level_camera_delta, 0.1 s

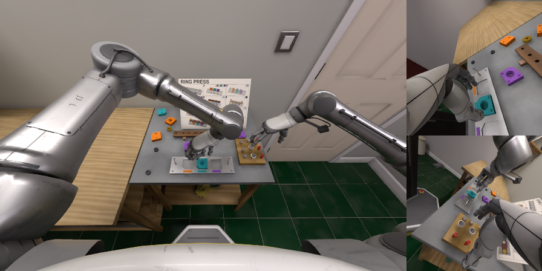R 284 483 366, 0 100 0, -100 0 0, 104, tips 9 -10 133, 26 112 135, 7 113 135, -10 44 71. L -12 517 324, 1 100 -3, 97 0 25, 61, tips 12 -12 134, 26 -90 135, 7 -89 135, -10 -44 69. Base. Head 0 50. Camera 607, 0 77 64, 100 0 0

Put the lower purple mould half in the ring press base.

R500500500t500500500i500500500m500500500r500500500 L489478516497481500501t500500500i500500500m500500500r500500502 B500500500
